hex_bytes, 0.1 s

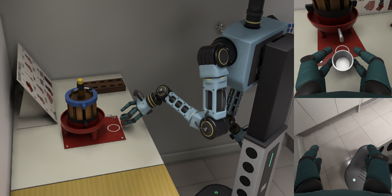R 614 1255 1581, 70 72 -2, -16 13 -98, 112, tips 19 -66 131, 19 66 131, -19 66 131, -19 -66 131. L -73 964 1410, -82 57 -1, -2 0 100, 49, tips 19 33 131, 19 -33 131, -19 -31 136, -19 30 135. Base. Camera 1857, 2 52 85, 100 -3 0

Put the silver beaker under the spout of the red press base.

800800800800800800000800800800800800800800800800800800800800800800800800800902800800800800800800800800800800800800800800800
